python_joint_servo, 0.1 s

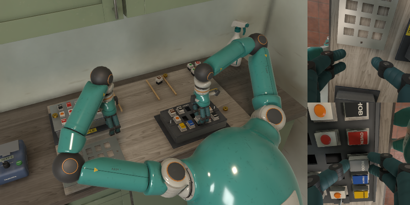R joints 148 64 -79 131 -53 84 108, 303 -75 1006, -1 1 -100, -98 18 1, 27, tips 0 -22 145, 12 22 146, -12 22 146. L joints 137 94 -68 111 -57 113 52, 394 294 1092, 1 0 -100, 100 -8 1, 41, tips 0 29 146, 12 -28 147, -12 -29 146. Torso joints 366. Base. Camera -344 553 1880, 64 -39 -66, -55 -84 -3
right.servo_j([2.587, 1.113, -1.386, 2.281, -0.924, 1.468, 1.882])
right.gripper.move(0.027)
right.move_thumb(0.000, -0.022, 0.145)
right.move_index(0.012, 0.022, 0.146)
right.move_middle(-0.012, 0.022, 0.146)
left.servo_j([2.388, 1.637, -1.188, 1.945, -1.002, 1.975, 0.900])
left.gripper.move(0.041)
left.move_thumb(0.000, 0.029, 0.146)
left.move_index(0.012, -0.028, 0.147)
left.move_middle(-0.012, -0.029, 0.146)
torso.move(0.366)
base.move(0.000, 0.000, 0.000)

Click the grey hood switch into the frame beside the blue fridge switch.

right.servo_j([2.578, 1.115, -1.392, 2.300, -0.946, 1.449, 1.901])
right.gripper.move(0.011)
right.move_thumb(0.000, 0.002, 0.135)
right.move_index(0.012, 0.002, 0.140)
right.move_middle(-0.012, 0.004, 0.140)
left.servo_j([2.388, 1.637, -1.188, 1.944, -1.002, 1.975, 0.900])
left.move_thumb(0.000, 0.029, 0.145)
